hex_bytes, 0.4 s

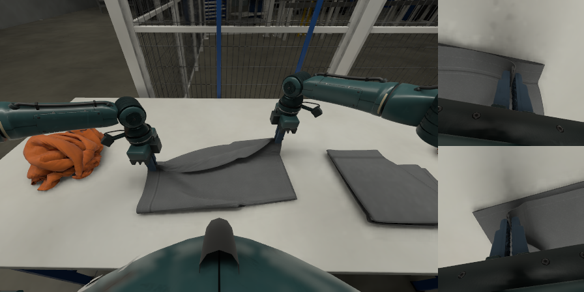R 217 423 460, -1 100 1, -1 1 -100, 5. L -217 442 349, 0 100 -1, 1 1 100, 6. Base. Head 0 45. Camera 1291, 0 71 71, 100 0 0

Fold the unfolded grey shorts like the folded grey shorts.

7FD6EE928800800800FFF80A87F897800800800F77800800800800800
